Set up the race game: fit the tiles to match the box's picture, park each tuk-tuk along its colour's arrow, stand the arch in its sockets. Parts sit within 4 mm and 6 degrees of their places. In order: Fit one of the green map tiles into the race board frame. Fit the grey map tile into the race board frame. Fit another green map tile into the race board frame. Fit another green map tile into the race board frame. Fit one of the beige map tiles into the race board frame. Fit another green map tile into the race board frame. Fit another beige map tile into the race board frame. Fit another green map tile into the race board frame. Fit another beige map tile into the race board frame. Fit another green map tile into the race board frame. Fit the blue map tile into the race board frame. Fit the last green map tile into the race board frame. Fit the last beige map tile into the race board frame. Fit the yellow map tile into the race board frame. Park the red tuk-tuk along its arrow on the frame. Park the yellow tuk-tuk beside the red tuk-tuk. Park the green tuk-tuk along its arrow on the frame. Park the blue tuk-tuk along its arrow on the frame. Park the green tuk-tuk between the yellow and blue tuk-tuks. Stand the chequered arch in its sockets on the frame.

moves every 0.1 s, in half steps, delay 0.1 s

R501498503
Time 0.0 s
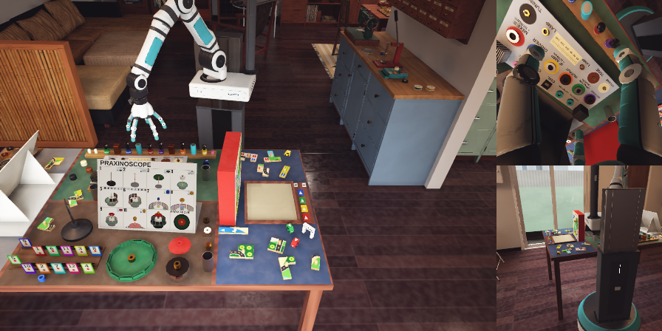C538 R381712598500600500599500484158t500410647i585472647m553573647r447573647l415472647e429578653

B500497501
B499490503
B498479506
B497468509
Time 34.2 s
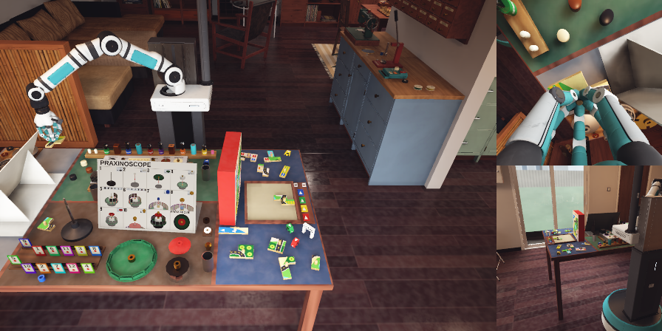C538 R261731610500600500402500478007t500489646i510497647m507509646r493510646l489497647e337628661

R617456479501488498500
R617456474501486498500
R616456472501486498500
R617454470500486500500
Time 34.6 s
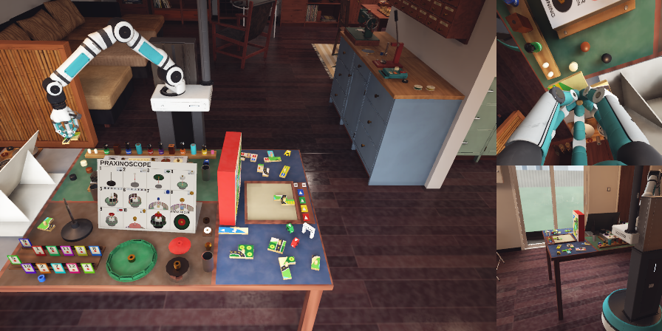C538 R286722605500600500405500469007t500489646i510497647m507509646r493510646l489497647e353613662

R614454465498486499500
R613454462499486497500
R610456459501488498500
R610456454501488498500
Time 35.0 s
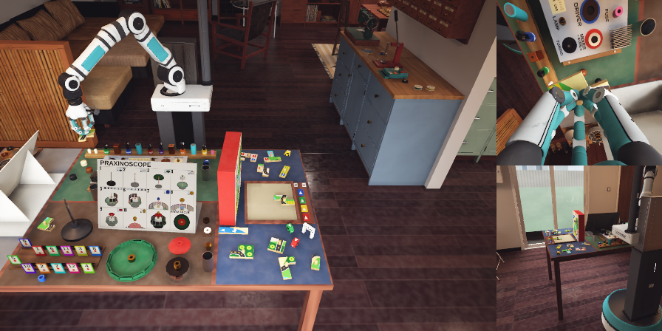C538 R310713596500600500409500460007t500489646i510497647m507509646r493510646l489497647e368604665

R608456452501486498500
R607454449500486500500
R604454446500486500500
R603454443499486497500
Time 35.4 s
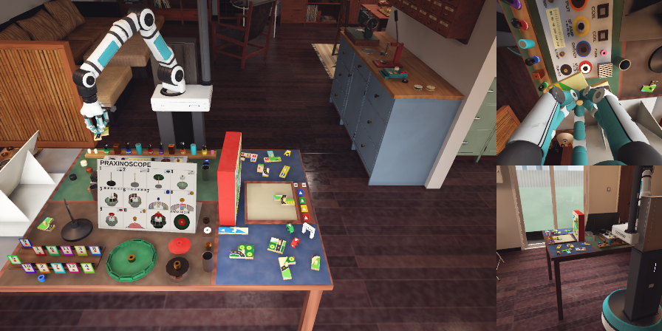C538 R333704585499600500413499451007t500489646i510497647m507509646r493510646l489497647e378600666

R600456440499486497500
R599458437498488499500
R595458436500488500500
R591458436501486498500
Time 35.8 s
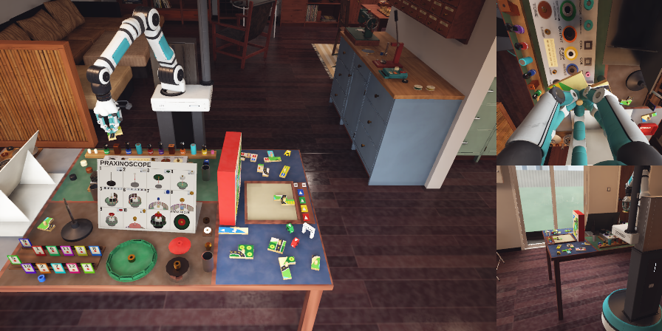C538 R354695571499600500418499443007t500489646i510497647m507509646r493510646l489497647e385600664

R575464443499488497500r510484488l518505488
R555474457498490499500
R534482472500492500500
R518488486500494500500
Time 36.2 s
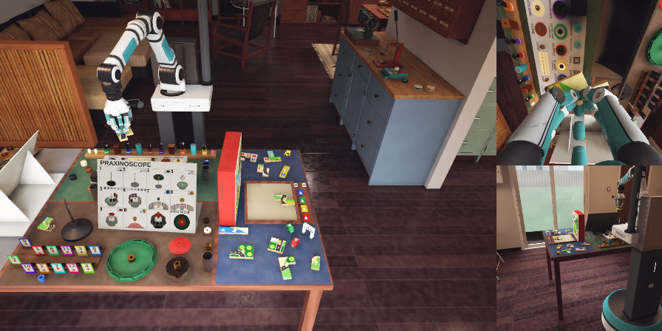C538 R369688560499600500423499436007t500489646i510497647m507509646r493509646l489497647e389602658

R508494495
hold
R499498502499500497500
hold
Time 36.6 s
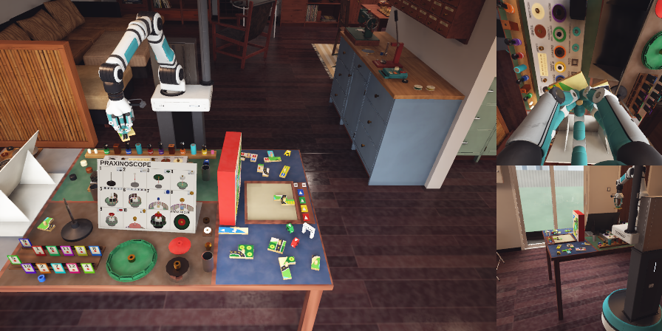C538 R371688558499600500424500434007t500489646i510497647m507509646r493509646l489497647e390603656

hold
B500502500
B499504499
B498508498
